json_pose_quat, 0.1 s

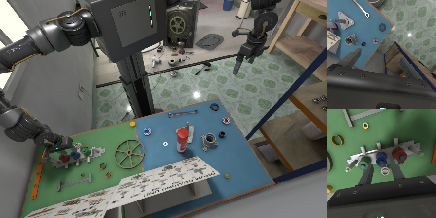R 239 -605 99, 0 0 -100, -40 -92 0, 47. L 564 287 384, 0 0 -100, 0 100 0, 110. Base. Camera 803 -338 852, -49 32 -81, 61 79 -6
{"right": {"position": [0.239, -0.605, 0.099], "rotation": [0.000, 0.979, -0.202, 0.001], "gripper": 0.047}, "left": {"position": [0.564, 0.287, 0.384], "rotation": [0.001, 0.000, -1.000, 0.000], "gripper": 0.110}, "base": [0.000, 0.000, 0.000]}

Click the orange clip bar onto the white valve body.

{"right": {"position": [0.236, -0.620, 0.126], "rotation": [0.001, 0.980, -0.201, 0.000], "gripper": 0.049}, "left": {"position": [0.564, 0.288, 0.384], "rotation": [0.000, 0.000, -1.000, 0.000]}}
